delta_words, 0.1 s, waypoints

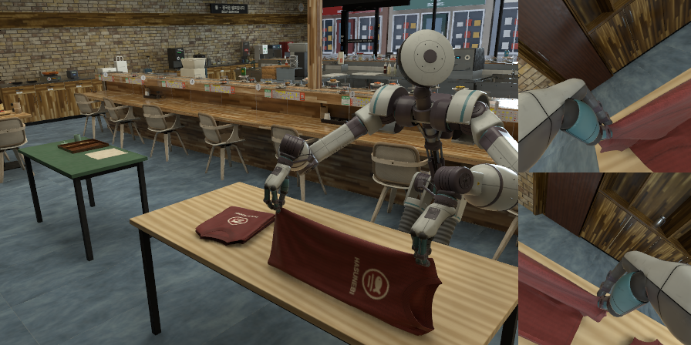R 51 654 1604, 1 100 0, -72 1 -69, 0, tips 23 50 153, 31 67 155, 4 58 153. L 466 656 1165, 1 100 1, 72 -1 69, 0, tips 22 -45 154, 31 -63 155, 6 -65 154. Base. Camera 909, -1 30 95, 100 4 0

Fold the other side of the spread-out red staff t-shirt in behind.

R right 4 down 5 away 4 tipaway 2 tipright 1t504536483i498474488m503491495 L right 5 down 4 away 5 tipaway 2 tipright 2 open 1t504458481i497528487m501511494 B499500500
